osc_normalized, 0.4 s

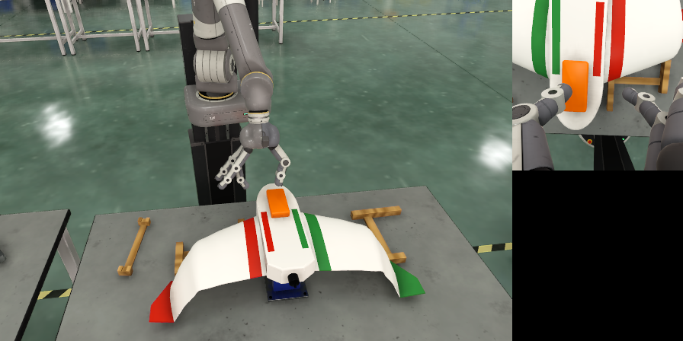R 453 67 284, 33 -4 -94, -11 -99 0, 75, tips 0 -50 176, 30 118 163, 0 48 178, -30 125 157. Base. Camera 1331 -143 981, -79 17 -59, 23 97 -2

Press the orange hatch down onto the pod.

[0.000, -0.001, 0.208, 0.011, 0.081, -0.002, 0.01, 0.000, 0.000, 0.000, 0.000, -0.007, 0.005, 0.000, 0.000, 0.000, 0.000, 0.000, 0.000, 0.000, 0.000, 0.000]
